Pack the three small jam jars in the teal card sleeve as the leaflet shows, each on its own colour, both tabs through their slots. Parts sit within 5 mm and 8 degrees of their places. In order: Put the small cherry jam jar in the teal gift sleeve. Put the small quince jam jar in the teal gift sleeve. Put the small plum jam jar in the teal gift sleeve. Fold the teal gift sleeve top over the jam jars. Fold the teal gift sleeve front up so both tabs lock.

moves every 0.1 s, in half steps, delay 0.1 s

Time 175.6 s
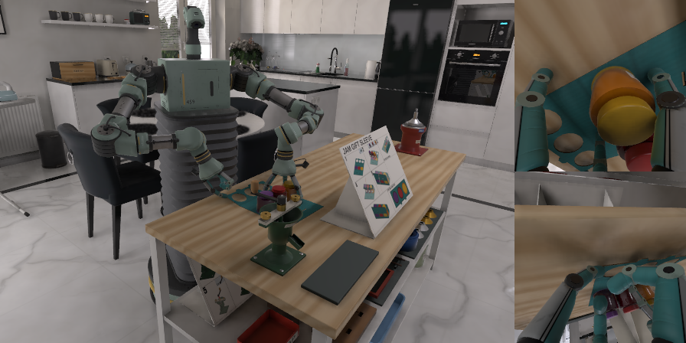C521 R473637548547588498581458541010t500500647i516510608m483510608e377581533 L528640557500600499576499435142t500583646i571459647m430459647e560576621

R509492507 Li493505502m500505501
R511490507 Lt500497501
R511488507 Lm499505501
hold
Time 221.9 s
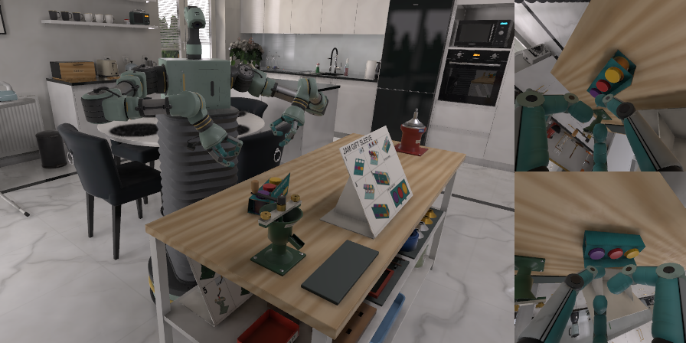C521 R480599530554584509553458573010t500500647i516510608m483510608e378552524 L526593575460584463563555555010t500500647i516490608m484490609e572569659

hold
R496496502
hold
L496496502
hold
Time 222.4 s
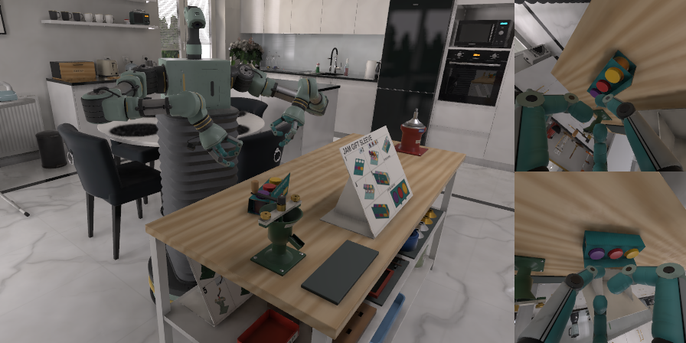C521 R480599530554584509553458573010t500500647i516510608m483510608e378552524 L526593575459584463563555555010t500500647i516490608m484490609e572569659

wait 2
Lt500501500
Lt500512504i503498511m497498511
Lt500533509i518490531m483490531
Lt500562505i540477538m460477538
Lt500567497i549472526m452472526
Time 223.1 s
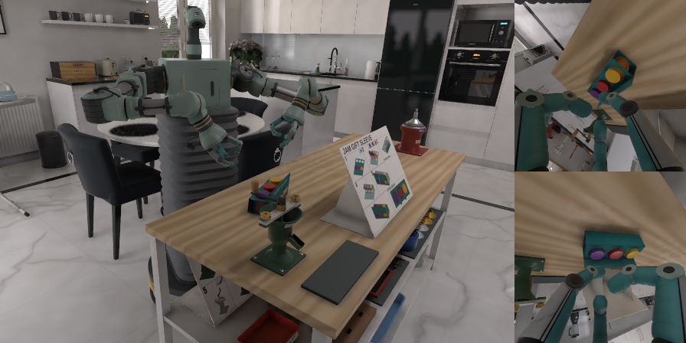C521 R480599530554584509553458573010t500500647i516510608m483510608e378552524 L526593575459584463563555555037t500521654i525485630m475486630e572569659

Li535480509m465480509
Lt500524493i516491500
Lt500509496i508496498m492496498
hold
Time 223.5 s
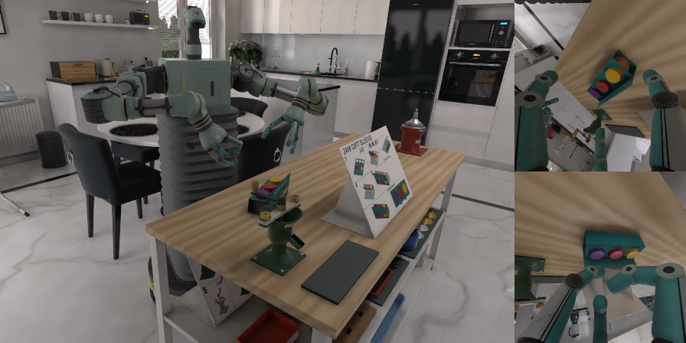C521 R480599530554584509553458573010t500500647i516510608m483510608e378552524 L526593575459584463563555555138t500578649i566461648m434462648e572569659

Ri500500501 Lt500502499
Rt500488505i503502512m497502511 Li501499500
Rt500462509i517510531m483510531
Rt500440505i540523537m460523537
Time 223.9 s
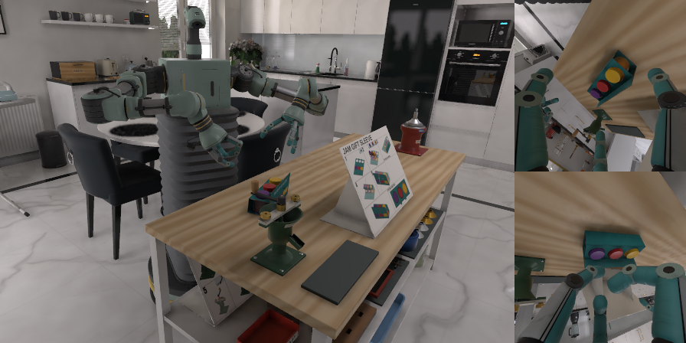C521 R480599530554584509553458573016t500494649i518511615m482510615e378552524 L526593575459584463563555555142t500583646i571459646m429460647e572569659

Rt500436497i548528526m452528526
Rt500457493i535520509m465520509
Rt500475493i520511499m480511499
hold
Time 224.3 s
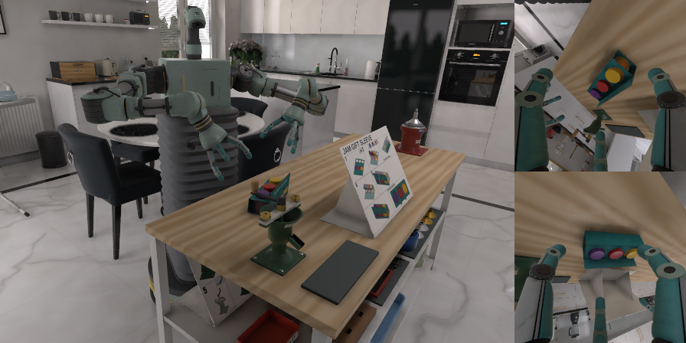C521 R480599530554584509553458573135t500425650i565538648m435538648e378552524 L526593575459584463563555555142t500583646i571459647m429460647e572569659

hold
hold
hold
hold
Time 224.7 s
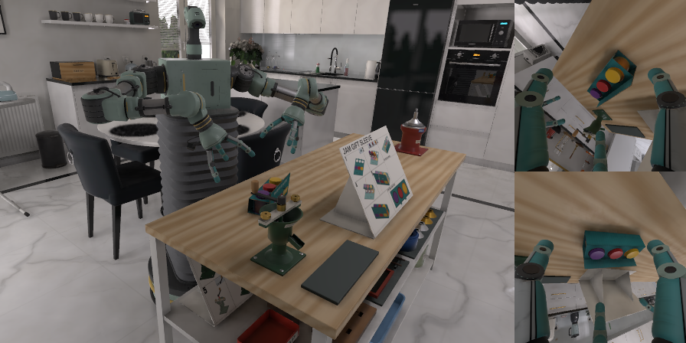C521 R480599530554584509553458573142t500418647i571541647m429541647e378552524 L526593575459584463563555555142t500583646i571459647m429460647e572569659

hold
hold
hold
hold
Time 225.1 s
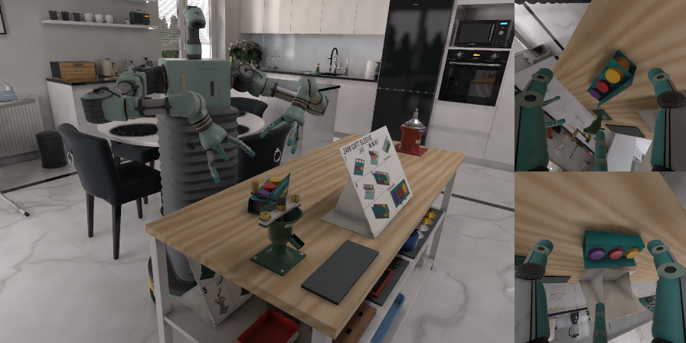C521 R480599530554584509553458573142t500418647i571541647m429541647e378552524 L526593575459584463563555555142t500583646i571459647m429460647e572569659

hold
hold
hold
hold
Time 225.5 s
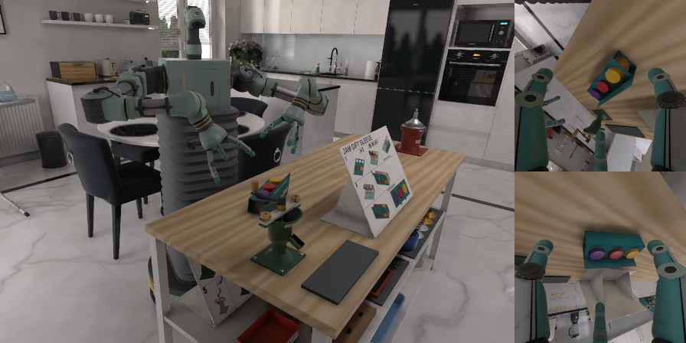C521 R480599530554584509553458573142t500418647i571541647m429541647e378552524 L526593575459584463563555555142t500583646i571459647m429460647e572569659

done
